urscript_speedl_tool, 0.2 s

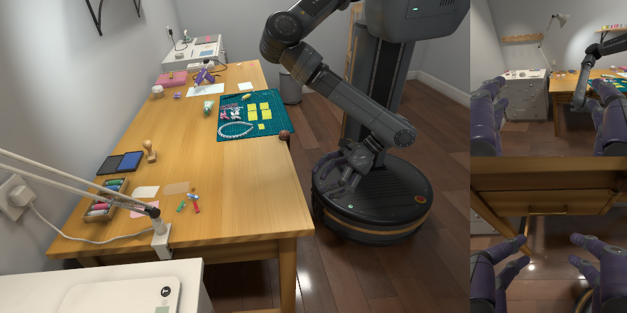R 228 615 646, -72 70 -1, -2 0 100, 78, tips 22 -48 176, 22 49 176, -22 47 176, -22 -47 176. L 677 182 447, -99 7 -8, -7 9 99, 151, tips 22 88 176, 22 -88 176, -22 -88 176, -22 88 176. Camera 1261, -8 58 81, 99 13 0

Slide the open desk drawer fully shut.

speedl(in_tool([-0.031, -0.003, -0.087, 0.00, 0.00, 0.00]), a=5) # right
rq_move(128) # right
set_thumb([0.000, 0.000, 0.000]) # right
set_index([0.000, 0.000, 0.000]) # right
set_middle([0.000, 0.000, 0.000]) # right
set_ring([0.000, 0.000, 0.000]) # right
speedl(in_tool([-0.003, -0.001, 0.000, 0.00, 0.00, 0.00]), a=5) # left
rq_move(0) # left
set_thumb([0.000, 0.000, 0.000]) # left
set_index([0.000, 0.000, 0.000]) # left
set_middle([0.000, 0.000, 0.000]) # left
set_ring([0.000, 0.000, 0.000]) # left
